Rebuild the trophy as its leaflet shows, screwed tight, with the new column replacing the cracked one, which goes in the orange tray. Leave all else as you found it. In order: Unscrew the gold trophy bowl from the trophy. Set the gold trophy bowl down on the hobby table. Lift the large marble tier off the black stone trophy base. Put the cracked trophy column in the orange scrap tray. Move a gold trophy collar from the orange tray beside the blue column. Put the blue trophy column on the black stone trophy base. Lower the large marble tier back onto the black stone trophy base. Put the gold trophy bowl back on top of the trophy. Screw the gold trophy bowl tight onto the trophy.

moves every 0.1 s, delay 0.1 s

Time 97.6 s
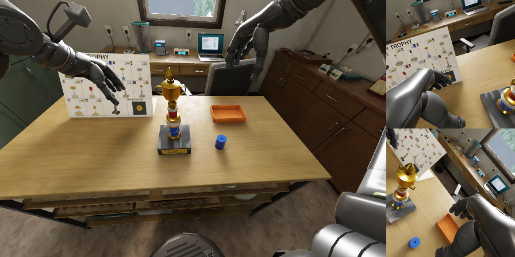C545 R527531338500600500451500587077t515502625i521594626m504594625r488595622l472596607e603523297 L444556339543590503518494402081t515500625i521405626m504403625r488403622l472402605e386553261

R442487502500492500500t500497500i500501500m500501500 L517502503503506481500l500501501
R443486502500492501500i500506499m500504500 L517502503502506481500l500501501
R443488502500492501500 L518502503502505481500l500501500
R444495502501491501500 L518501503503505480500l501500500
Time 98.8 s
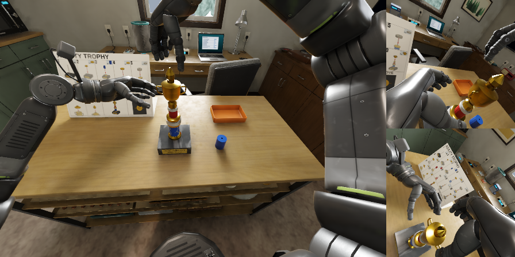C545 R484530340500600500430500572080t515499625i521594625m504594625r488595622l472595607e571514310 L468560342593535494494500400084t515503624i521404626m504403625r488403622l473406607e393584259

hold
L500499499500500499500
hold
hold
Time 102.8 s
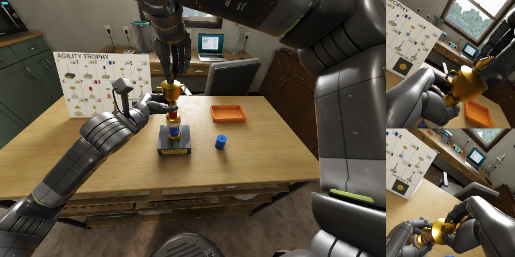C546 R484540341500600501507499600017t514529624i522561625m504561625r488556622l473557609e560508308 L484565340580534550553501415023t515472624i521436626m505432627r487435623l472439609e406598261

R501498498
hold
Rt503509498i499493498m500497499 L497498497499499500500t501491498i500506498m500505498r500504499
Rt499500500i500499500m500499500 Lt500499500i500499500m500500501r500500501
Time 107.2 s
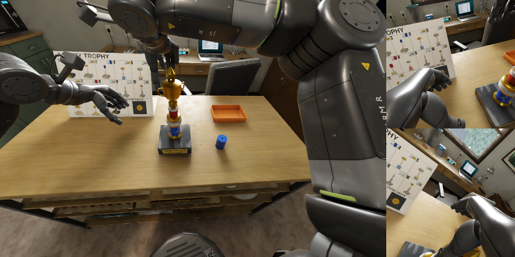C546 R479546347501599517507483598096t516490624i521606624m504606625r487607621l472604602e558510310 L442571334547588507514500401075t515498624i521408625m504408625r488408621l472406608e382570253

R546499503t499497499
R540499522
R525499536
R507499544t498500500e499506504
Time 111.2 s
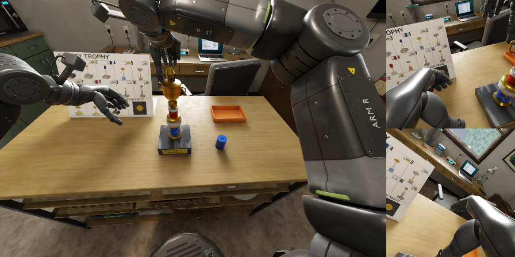C545 R475545359501599516507484598096t515488623i521606624m504606625r487607621l472604602e551513312 L442571335547588507514500401075t515498624i521408625m504408625r488408621l472406608e382570253

hold
hold
hold
R500490496t500502501i500493501m500497500r500496500l500498501
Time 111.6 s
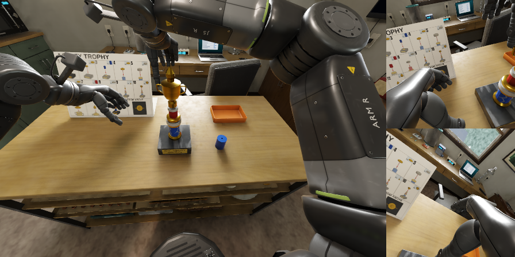C545 R475545358501599516507484598096t515488623i521606624m504606625r487607621l472604602e551513312 L442571335547588507514500401075t515498624i521408625m504408625r488408621l472406608e382570253

R501482490t500508501i500491501m500492500r500491500l500494503
R505486476499500500500t500511501i500492501m500488500r500487500l500492504
R510498465496500500500t500507500i500494500m500489500r500494500
R519510464492500500500t499505500i500495500m500495500r500495500l500495502
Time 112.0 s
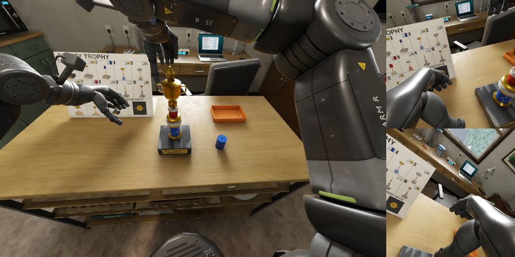C545 R477542348501599513506487599081t516498624i521594625m504594625r488595621l472596606e552510310 L442571335547588507514500401075t515498624i521408625m504408625r488408621l472406608e382570253

R525516471488500501500t500503500i500498500m501500500
R522519482489500501500t500511501i500495501m500498500
R515516490493500500500t500501500i500499500m500499500l501498501e515506502
R506510495t500499500
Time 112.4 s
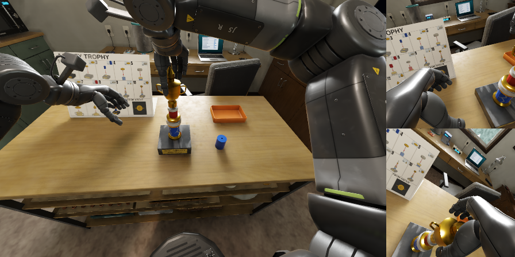C545 R484548341500600501506499600071t515505625i521590626m504592625r488593621l472594607e560512311 L442571335547588507514500401075t515498624i521408625m504408625r488408621l472406608e382570253

R502502497499500500500
Ri500501500l500501500
Ri500501500
hold
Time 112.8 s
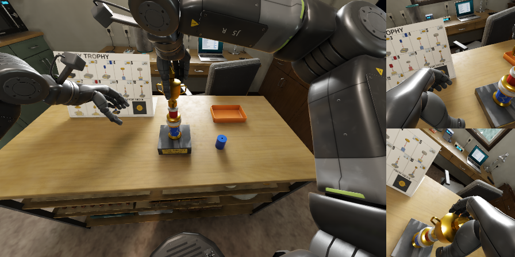C545 R484549341500600501506499600076t515501625i521592625m504592625r488593621l473594608e561512311 L442571335547588507514500401075t515498624i521408625m504408625r488408621l472406608e382570253

hold
Rt500502500i500498500m500497500r500497500l500498501
Rt500508500i500492500m500492500r500491500l500492502
Rt500511500i500488500m500488500r500487500l500489501
Rt500511500i500488500m500488500r500488500l500489501
Rt500510500i500488500m500488500r500488500l500489500
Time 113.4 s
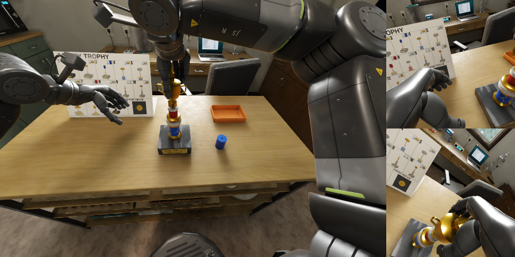C545 R484549341500600501506499600058t515510625i521583625m504583625r488582621l473584609e561512311 L442571335547588507514500401075t515498624i521408625m504408625r488408621l472406608e382570253

Rt500510500i500495500m500495500r500495500l500496500
Rt500501500i500499500m500500499r500496500l500496500
Rt500509499i500496499m500499499
R501494499t501516498i500492499m500496499
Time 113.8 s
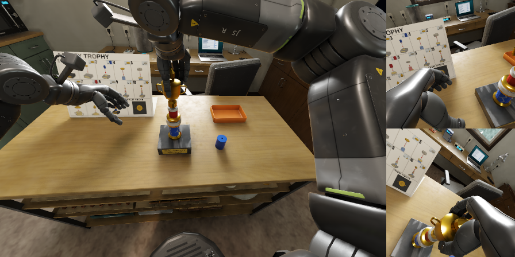C545 R484549341500600501506499600051t515513625i521579626m504579625r488574621l473576609e561512311 L442571335547588507514500401075t515498624i521408625m504408625r488408621l472406608e382570253

R502489499499500500500t501518497i500491499m500495499
R502485499t501519497i499488499m500492499r500499500l500499500
R501486499i499487498m500491499r500497500l500497500
R501490499
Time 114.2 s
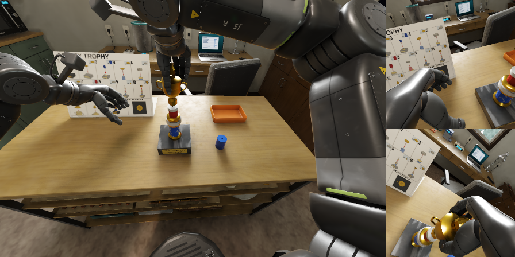C546 R484545341500600499506501600049t515515624i521579626m504579626r488573621l473575610e561511310 L442571335547588507514500401075t515498624i521408625m504408625r488408621l472406608e382570253

hold
hold
hold
hold
R510498512500499500500 Lt500502500i500498500m500498500r500498500l500498499
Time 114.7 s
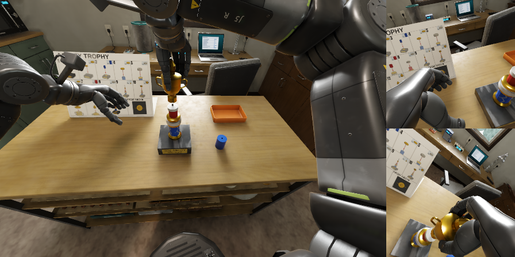C546 R484544341500600500506500600048t515515625i521578625m503578626r488571621l473573610e561510310 L442571335547588507514500401075t515498624i521408625m504408625r488408621l472406608e382570253

R520498526500498500500 Lt500508500i500492500m500493500r500492500l500494497
R529502539501497500500 Lt500512499i500489499m500488500r500490500l500491496
R533508543501497500500 Li500491499r500490500
R531522540501497500500
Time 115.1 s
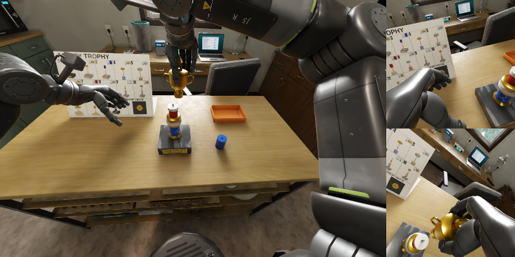C545 R494545354501600500503500600048t515514625i521578625m503578626r488571621l473573610e568515311 L442571335547588507514500401096t515509623i521397625m504397625r488398622l473400605e382570253

R526534534500497500500 L502499499
R522544528500496500500 L511502500e503498505
R521548526501497500500 L522504502
R520549526501497500500 L531506503
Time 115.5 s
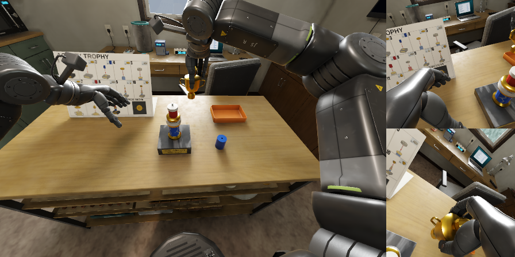C546 R503559365501600500499500600048t515514625i521578625m503578626r488571621l473573610e577526313 L445572335547588507514500401096t515510623i521396624m504396625r488395622l473399604e383569254

R520549526501497500500e513523503 L534507504
R520548525501497500500 L535508504
R519547524501497500500 L535508503
R514544518 L535508503
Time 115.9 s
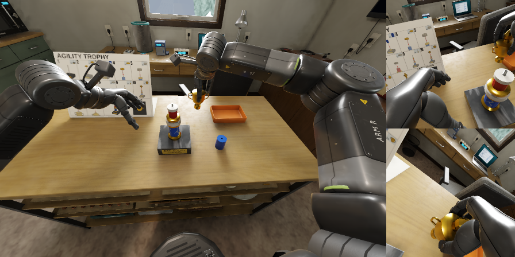C545 R511582378501600501494499600048t515514625i521578625m503578626r488571621l473573610e582536314 L460576337547588507514500401096t515510623i521396624m504396625r488395622l473399604e389571261

R508539511 L533508504
R503534504 L530507503
R501529501 L524505502500500500500
R500520499 L514502500
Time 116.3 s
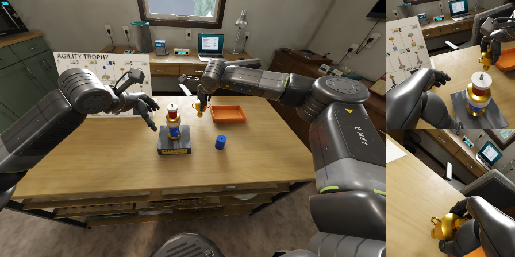C545 R514597381501600501493499600048t515514625i521578625m503578626r488571621l473573610e583542315 L472579339546588507514500401096t515510623i521396624m504396625r488395622l473399604e397573267

R499511499
R499503498
R499500498
R500499499500499499500
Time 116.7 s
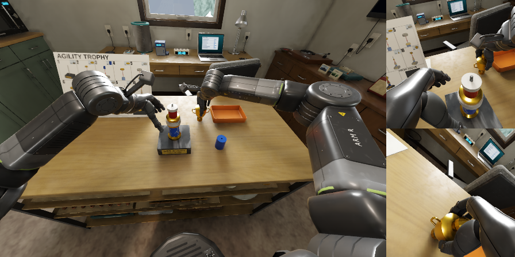C545 R513600381501600501493499600048t515515625i521578625m503578626r488571621l473573610e583544315 L473579339546588507514500401096t515510623i521396624m504396625r488395622l473399604e398573268

R500499499
R500499499500500500500
hold
hold
